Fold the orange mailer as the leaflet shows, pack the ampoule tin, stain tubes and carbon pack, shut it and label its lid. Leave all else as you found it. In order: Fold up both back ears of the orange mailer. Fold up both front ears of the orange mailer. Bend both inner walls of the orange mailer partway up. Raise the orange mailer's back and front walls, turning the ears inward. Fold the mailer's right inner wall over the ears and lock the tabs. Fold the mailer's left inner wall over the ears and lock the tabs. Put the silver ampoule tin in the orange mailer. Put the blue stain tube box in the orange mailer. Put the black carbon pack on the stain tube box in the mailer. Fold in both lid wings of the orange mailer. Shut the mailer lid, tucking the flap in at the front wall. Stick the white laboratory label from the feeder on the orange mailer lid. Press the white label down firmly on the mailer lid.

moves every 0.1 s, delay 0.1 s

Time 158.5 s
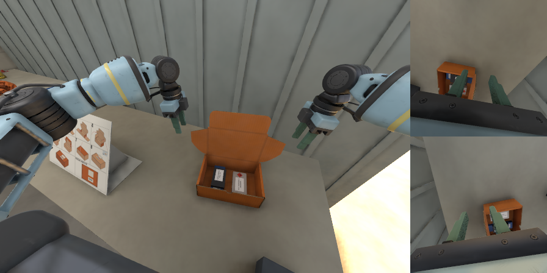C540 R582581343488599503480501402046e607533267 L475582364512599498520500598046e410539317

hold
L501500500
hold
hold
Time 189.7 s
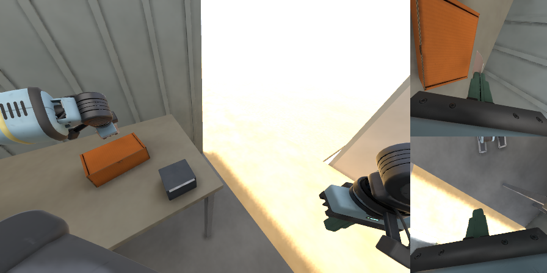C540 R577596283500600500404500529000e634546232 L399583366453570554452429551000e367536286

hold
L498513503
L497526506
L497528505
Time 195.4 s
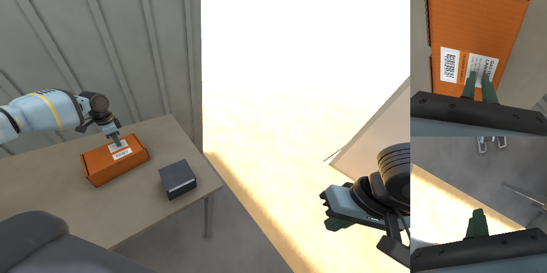C540 R577596283500600500404500529000e634546232 L397611371500600501435499576014e377541298

L503508497499500499500
L502510498
L501507499501500501500
L501507499504500504500
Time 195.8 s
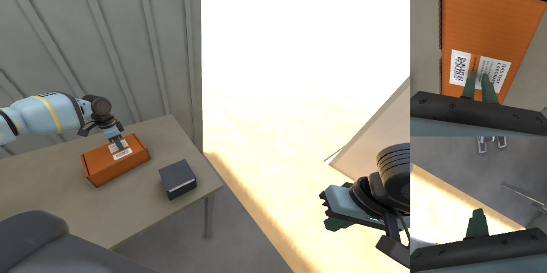C540 R577596283500600500404500529000e634546232 L400614368501600501435501576015e376542297

L502503498504500503500
L503495496500500500500
L507492490497500498500
L515494482497500497500
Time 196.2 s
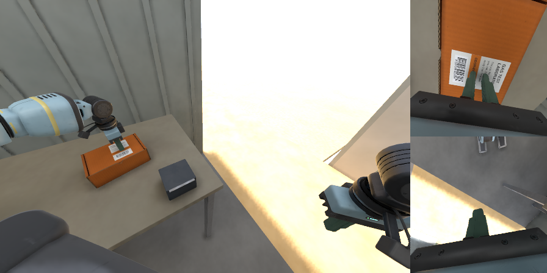C540 R577596283500600500404500529000e634546232 L401612367499600503435497576014e374541295

L515500481497500497500
L509506489
L503510496
L502510499
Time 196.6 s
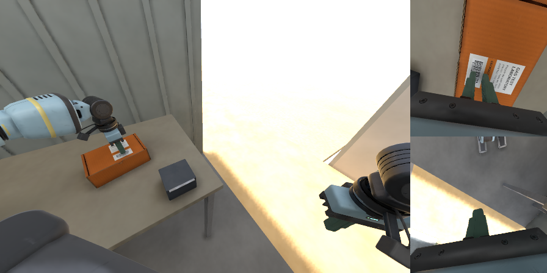C540 R577596283500600500404500529000e634546232 L406613361502600500435501576014e373542294

L501507499501500501500
L501508499504500504500
L501498498505500504500
L501481496
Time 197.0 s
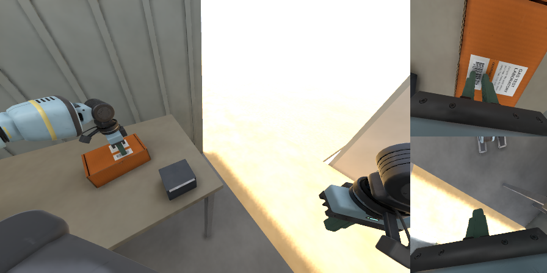C540 R577596283500600500404500529000e634546233 L406614361499600503435497576015e372542293

R500500500500500500516 L498467489500497500513e490491488
L493466475499493499500e483494478
R500500499500500500532 L489473463499490499523e477502468
L486478456499489499500e476508463
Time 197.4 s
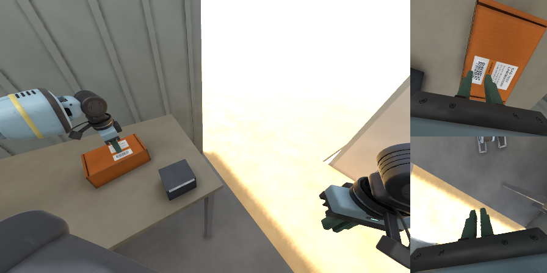C540 R577596283500600500404500529022e634546232 L405602353497600505430495571034e365541283

R499499501500500500522 L486480454499488498515
L486481454498487498500
R500500500500500500522 L486482454498487498515
L486481453498488499500
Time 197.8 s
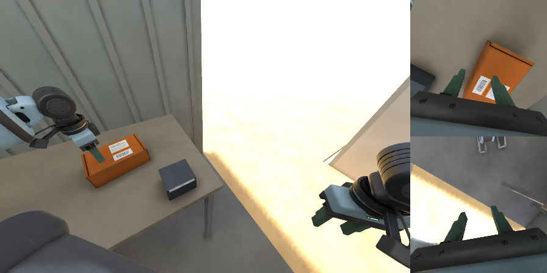C540 R576596283500600500404500529059e634546232 L399593334499600503418498557063e357546266

L489485463498491499500e492515469
L494493482
L499499496499498500500
hold
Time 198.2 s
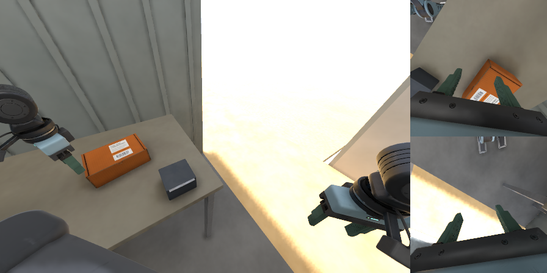C540 R577596283500600500404500529070e634546233 L395588322501600502413500549070e354550258

hold
hold
hold
hold
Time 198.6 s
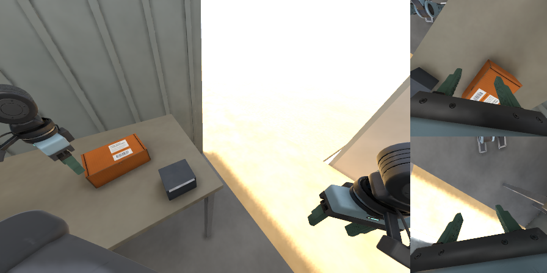C540 R577596283500600500404500529070e634546232 L396588321500600501412500548070e354550258

hold
hold
hold
hold
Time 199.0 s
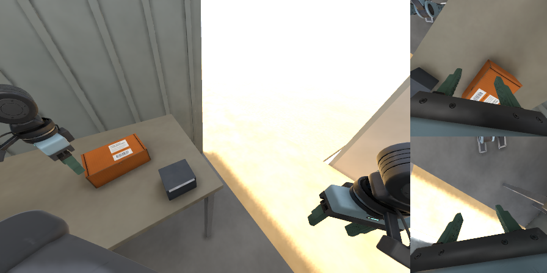C540 R576596283500600500404500529070e634546232 L396588321500600501412500548070e354549258

hold
hold
hold
hold
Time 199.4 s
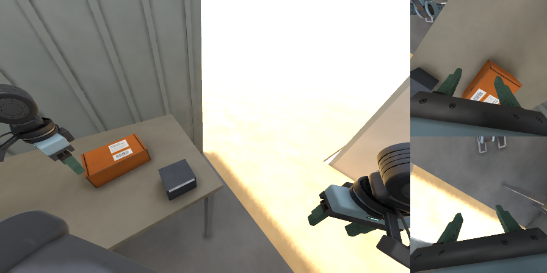C540 R576596283500600500404500529070e634546232 L396588321500600501412500548070e354550258

done
